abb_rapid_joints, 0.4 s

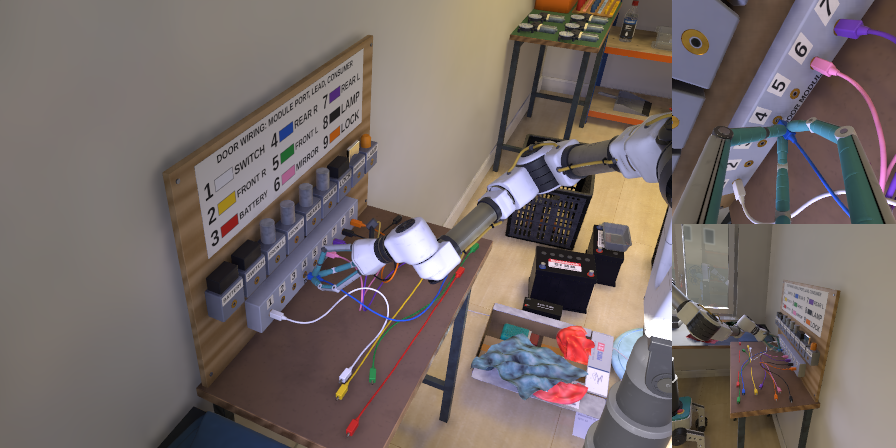R joints 48 40 -85 98 -2 -61 -91, 711 -162 85, 79 -5 -61, -61 4 -79, 4, tips 0 -3 196, 10 6 199, -11 4 199. Torso joints 434. Base. Camera 269 869 1025, 29 -76 -58, -93 -36 0
MoveAbsJ [48.1,39.6,-84.7,97.7,-1.8,-61.1,-91.3], vmax, fine, tool0;
g_MoveTo 4.4;
Set_thumb [0.0,-2.9,196.4];
Set_index [9.9,5.5,199.0];
Set_middle [-10.9,3.8,198.8];
Set_torso [433.7];
Set_base [0.0,0.0,0.0];

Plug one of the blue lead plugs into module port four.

MoveAbsJ [48.6,39.1,-84.6,96.3,-1.2,-60.2,-91.7], vmax, fine, tool0;
g_MoveTo 18.1;
Set_thumb [0.0,8.8,192.1];
Set_index [-18.0,-7.9,186.0];
Set_middle [17.0,-6.5,186.7];
